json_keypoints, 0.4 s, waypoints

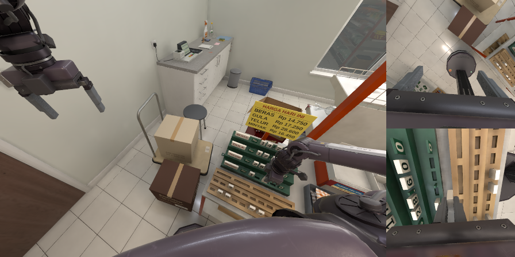R 287 -458 146, 0 0 -100, -76 65 0, 11. L 474 227 596, 0 0 -100, 0 -100 0, 110. Base. Head -14 48. Camera 130 -20 827, 65 -16 -74, -24 -97 0
{"right": {"points": [287.3, -458.5, 266.3, 298.7, -468.3, 146.2, 275.3, -448.2, 146.3]}, "left": {"points": [474.8, 227.0, 716.0, 474.5, 162.1, 595.9, 474.4, 292.1, 596.0]}, "base": [0.0, 0.0, 0.000], "head": [-0.239, 0.836]}

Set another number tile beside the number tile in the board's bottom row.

{"right": {"points": [334.4, -478.5, 215.4, 342.0, -484.6, 95.4, 326.8, -471.5, 95.5]}, "left": {"points": [475.3, 226.7, 715.8, 475.2, 161.6, 595.9, 475.0, 291.6, 595.8]}}
